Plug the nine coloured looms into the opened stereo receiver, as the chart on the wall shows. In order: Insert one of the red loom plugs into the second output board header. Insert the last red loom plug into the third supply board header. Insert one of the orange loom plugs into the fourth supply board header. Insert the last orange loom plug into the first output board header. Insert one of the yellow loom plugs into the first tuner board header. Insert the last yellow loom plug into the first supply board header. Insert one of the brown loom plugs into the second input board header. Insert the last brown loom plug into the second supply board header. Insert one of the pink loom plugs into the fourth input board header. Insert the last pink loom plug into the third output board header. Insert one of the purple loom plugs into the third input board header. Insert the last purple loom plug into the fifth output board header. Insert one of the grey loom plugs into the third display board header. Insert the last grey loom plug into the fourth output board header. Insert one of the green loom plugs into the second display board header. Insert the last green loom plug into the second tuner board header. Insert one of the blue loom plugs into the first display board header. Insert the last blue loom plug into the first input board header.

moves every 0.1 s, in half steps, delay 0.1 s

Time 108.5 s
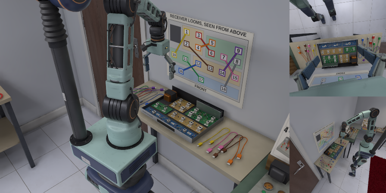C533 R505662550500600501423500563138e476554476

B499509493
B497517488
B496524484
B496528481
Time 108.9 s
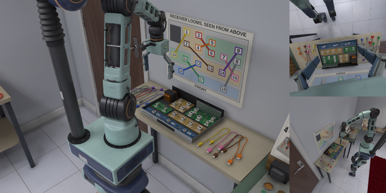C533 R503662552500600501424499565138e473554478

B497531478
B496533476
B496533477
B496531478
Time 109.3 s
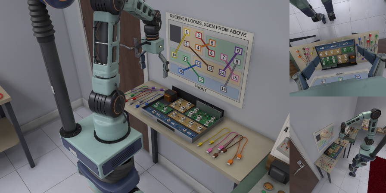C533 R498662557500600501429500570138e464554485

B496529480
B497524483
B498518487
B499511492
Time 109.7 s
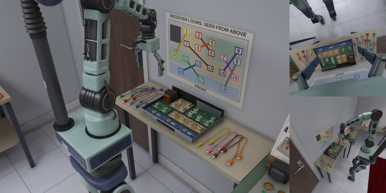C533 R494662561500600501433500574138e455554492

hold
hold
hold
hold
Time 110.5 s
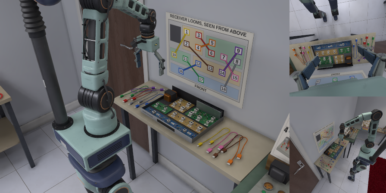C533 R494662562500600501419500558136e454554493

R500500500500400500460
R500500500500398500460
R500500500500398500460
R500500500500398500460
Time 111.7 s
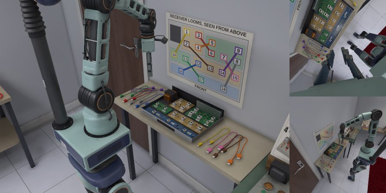C533 R494662562500600501501501400030e455554492

R540518500510462480500
R550522499512476477500
R554522500513478475500
R553522502515480473500
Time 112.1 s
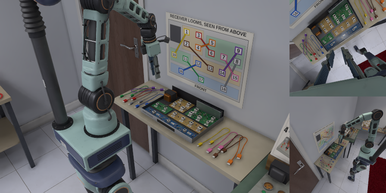C533 R503666562514599509540503408030e455554490

R552520501515480473500
R552520501515478473500
R552520501513478475500
R549520501512480477500
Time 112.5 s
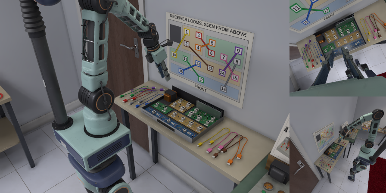C533 R514671562530593523555503416030e454553488

R544520500511482478500
R534514500510486483500
R522508501507492488500
R512504501
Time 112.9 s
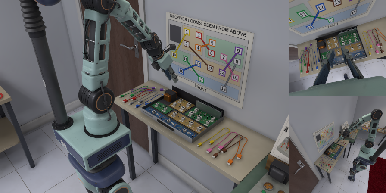C533 R522674563538586533565501424030e456554489

R503502500501498498500
hold
hold
hold
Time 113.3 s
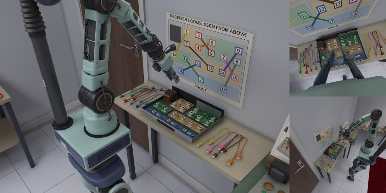C533 R524675563540585535566500425030e456554489

B501500500
B507505500
B518513500
B528521500
B533524500
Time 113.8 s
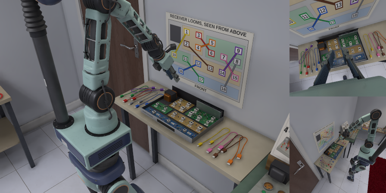C533 R524674566540585536566500425030e457554493

B531523500
B521516500
hold
hold
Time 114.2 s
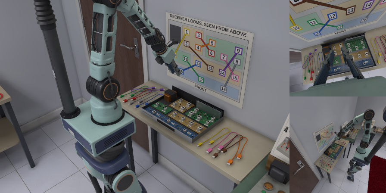C533 R528675582540585535566500425030e461554509

hold
hold
hold
hold
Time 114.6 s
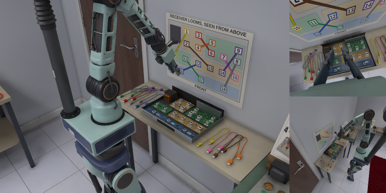C533 R528675582540585535566500425030e460554508

R497502500499500502500
R480514510494500508500
R462526522488500516500
R446536530482502521500
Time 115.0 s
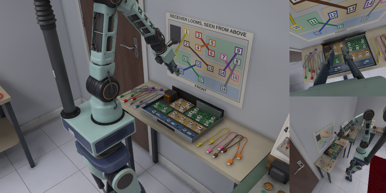C533 R526676583538586533566500425030e461554509

R437542536478502526500
R433544538477502528500
R431544536479502529500
R431544536479502529500
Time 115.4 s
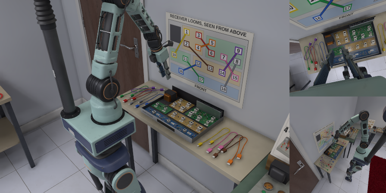C533 R513685590521596519565500424030e469558519

R431544536479500529500
R433544538479500529500
R434544536480502527500
R431544536479502529500
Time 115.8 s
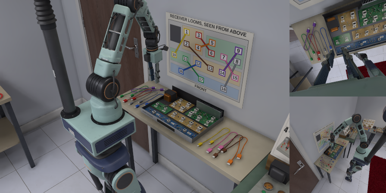C533 R498694597501600502564501423030e479567532

R434542536477502528500
R433544538477502528500
R431544536480502527500
R434542536480502527500e516584566
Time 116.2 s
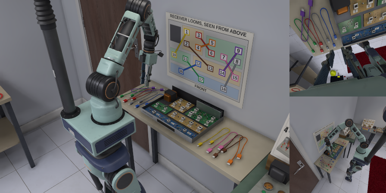C533 R485702604482597487562501422030e487582548

R434542536479502529500e510592567
R433544538479502529500
R433544538480502527500
R436540533481502526500
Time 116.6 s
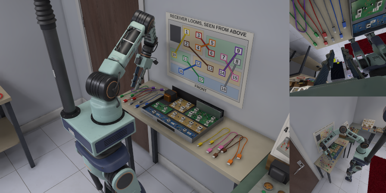C533 R468713613460586469561500421030e490602563

R443536530482502524500
R458528524487502518500
R470520518491502513500
R484510508
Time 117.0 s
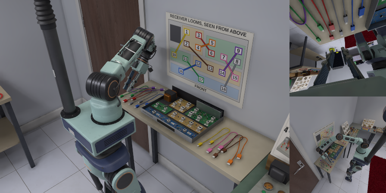C533 R456721620446573458561500420030e487625573

hold
hold
hold
hold
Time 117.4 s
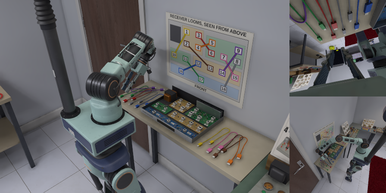C533 R454722620444571457560500420030e486629574

R499520502
R498542503
R498556503
R499556504
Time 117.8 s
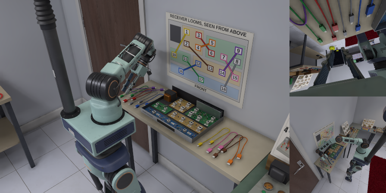C533 R454726621444571458560500420030e486633575

R499546502
R498532499
R500516500
hold
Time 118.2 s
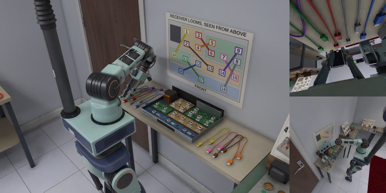C533 R454736621444571457560500420030e484642576

hold
hold
hold
R498508499
R497514500500502500500
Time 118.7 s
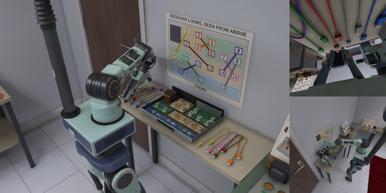C533 R454737621444571458560500420030e484642576

R497516500
R500514500
R500510500
hold
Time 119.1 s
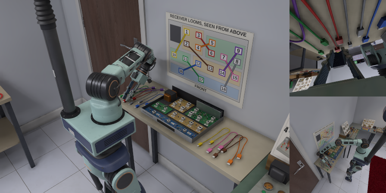C533 R454740621443571458559500419030e484644576

R500500500
R500500500500502500470
hold
hold
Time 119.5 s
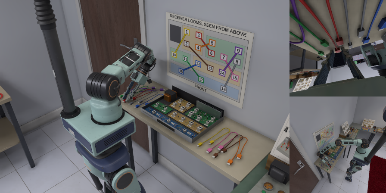C533 R453740621443571458559500419029e484645576

hold
R500500500
hold
hold
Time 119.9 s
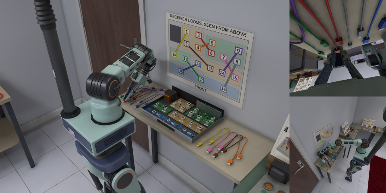C533 R454740621443571458559500419018e484645576

hold
R500472500
R500444500
R505424504502498497500
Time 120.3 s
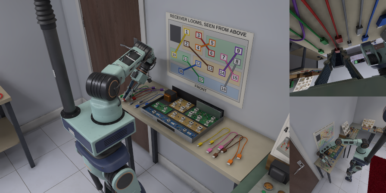C533 R453738621443571458559500419018e485643576

R511418505504498495500
R521412513507498490500
R528408516511498485500
R530406517513496482500
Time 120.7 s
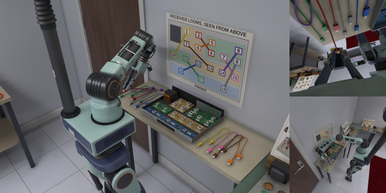C533 R457718623448576462559501420018e486626573

R533408519514496481500
R535408520514496481500
R535408520513496482500
R535404520513496482500
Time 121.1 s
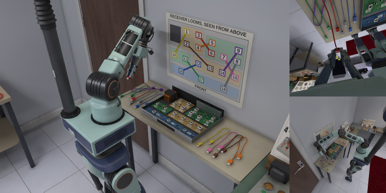C533 R464698628460587470562501421018e484607568

R533406519514498481500
R535406520517498480500e475438474
R533404522516496482500e472448474
R532406521514496481500
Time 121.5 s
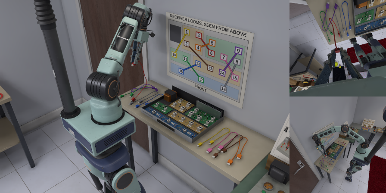C533 R472677632474594480563502423018e480592562

R535406520514496481500
R535406520514496481500
R533408522514498481500
R532412521514498481500
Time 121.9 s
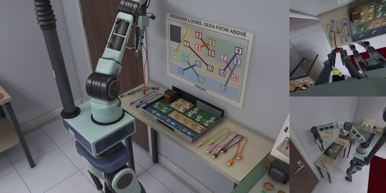C533 R479656637488599491566501424018e475584557

R530422517512498484500
R523436512509498487500
R515460511507498490500
R506482505
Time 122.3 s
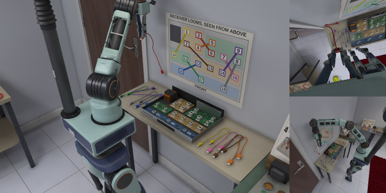C533 R484640640499600499567500425018e472580555

R502494501
hold
hold
hold
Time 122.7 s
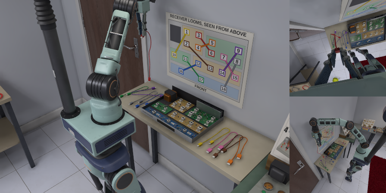C533 R485639641500600500567500426018e471580554

hold
hold
hold
hold
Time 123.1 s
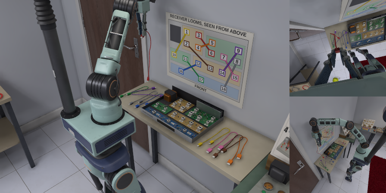C533 R485639641500600500567500426018e471580554

hold
hold
hold
hold
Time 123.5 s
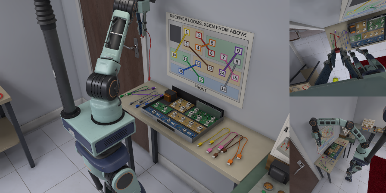C533 R485639641500600500567500426018e471580554

hold
hold
hold
hold
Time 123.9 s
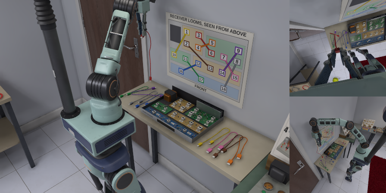C533 R485639641500600500567500426018e471580554

hold
hold
hold
hold
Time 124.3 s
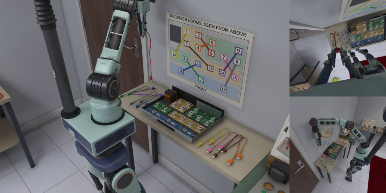C533 R485639641500600500567500426018e471580554

hold
hold
hold
hold
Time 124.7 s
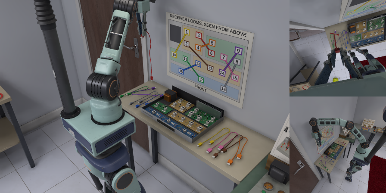C533 R485639641500600500567500426018e471580554

hold
hold
hold
hold
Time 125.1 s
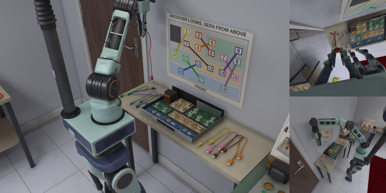C533 R485639641500600500567500426018e471580554

hold
hold
hold
hold
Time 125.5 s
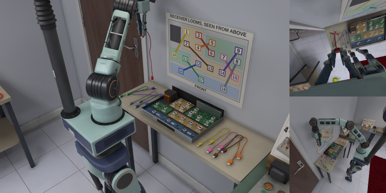C533 R485639641500600500567500426018e471580554

hold
hold
hold
hold
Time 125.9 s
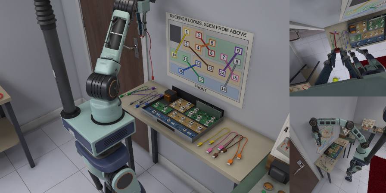C533 R485639641500600500567500426018e471580554

hold
hold
hold
hold
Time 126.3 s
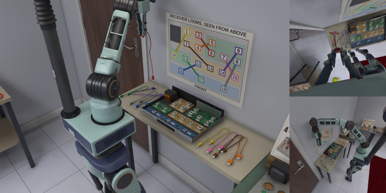C533 R485639641500600500567500426018e471580554

hold
hold
hold
hold
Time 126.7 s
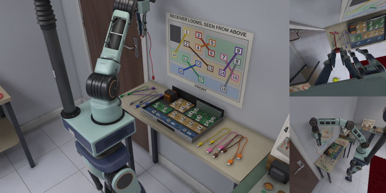C533 R485639641500600500567500426018e471580554

hold
hold
hold
hold
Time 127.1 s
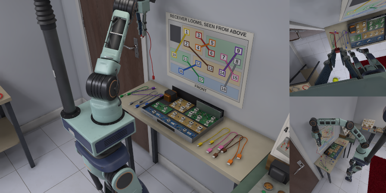C533 R485639641500600500567500426018e471580554

B499499500
B498495500
R500498500 B496488500
B494480500
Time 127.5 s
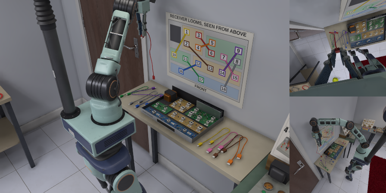C533 R485639639500600500567500426018e471580554

B492474500
B491470500
B490468500
B490469500
